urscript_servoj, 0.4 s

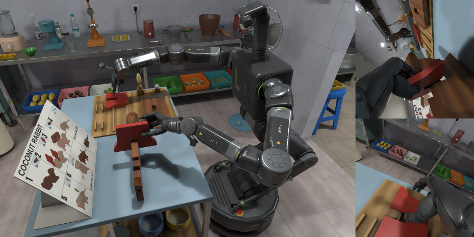R joints 101 19 -110 31 68 -77 113, 741 -380 84, 31 1 -95, 1 -100 0, 67, tips 15 6 124, 23 88 126, 6 88 125, -10 40 66, -21 39 59. L joints 74 61 -69 115 51 -25 -45, 593 171 161, 93 -1 -37, 0 100 -3, 12, tips 14 -29 124, 20 -56 126, 4 -57 125, -12 -56 120, -28 -88 110. Torso joints 207. Base. Camera 593 939 772, -15 -80 -59, -98 19 -1
servoj([1.7658, 0.3343, -1.9214, 0.5425, 1.1789, -1.3373, 1.9719]) # right
rq_move(76) # right
set_thumb([0.015, 0.006, 0.124]) # right
set_index([0.023, 0.088, 0.126]) # right
set_middle([0.006, 0.088, 0.125]) # right
set_ring([-0.010, 0.040, 0.066]) # right
set_little([-0.021, 0.039, 0.059]) # right
servoj([1.2987, 1.0629, -1.1962, 2.0049, 0.8988, -0.4330, -0.7893]) # left
rq_move(223) # left
set_thumb([0.014, -0.029, 0.124]) # left
set_index([0.020, -0.056, 0.126]) # left
set_middle([0.004, -0.057, 0.125]) # left
set_ring([-0.012, -0.056, 0.120]) # left
set_little([-0.028, -0.088, 0.110]) # left
set_torso([0.207])
set_base([0.000, 0.000, 0.0000])

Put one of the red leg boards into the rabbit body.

servoj([1.7647, 0.3324, -1.9214, 0.5393, 1.1790, -1.3365, 1.9706]) # right
rq_move(77) # right
set_thumb([0.015, 0.005, 0.124]) # right
set_middle([0.006, 0.089, 0.125]) # right
servoj([1.1055, 1.0163, -1.0545, 2.0271, 0.6036, -0.4647, -0.5488]) # left
rq_move(254) # left
set_thumb([0.019, -0.066, 0.108]) # left
set_index([0.020, -0.034, 0.115]) # left
set_middle([0.004, -0.051, 0.122]) # left
set_ring([-0.012, -0.051, 0.119]) # left
set_little([-0.027, -0.089, 0.110]) # left
